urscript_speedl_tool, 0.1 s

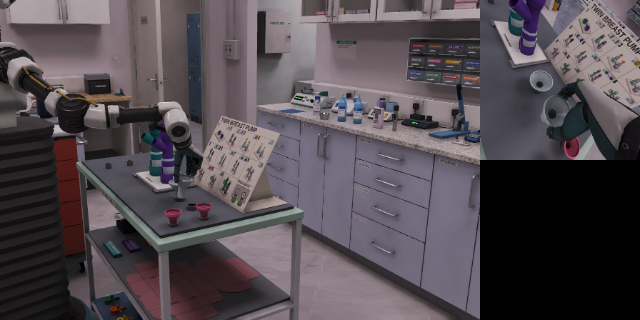R -192 478 1572, -14 99 -2, 43 8 90, 69, tips 16 7 124, 24 91 126, 6 91 125, -10 40 61, -21 39 55. Base. Camera 613, 0 26 97, 100 0 0

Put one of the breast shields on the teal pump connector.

speedl(in_tool([0.052, -0.076, -0.065, 0.15, 0.33, -0.17]), a=5)
rq_move(111)
set_thumb([0.000, 0.000, 0.000])
set_index([0.000, 0.000, 0.000])
set_middle([0.000, 0.000, 0.000])
set_ring([0.001, 0.000, -0.011])
set_little([-0.006, 0.001, -0.013])
set_base([0.000, 0.000, 0.00])
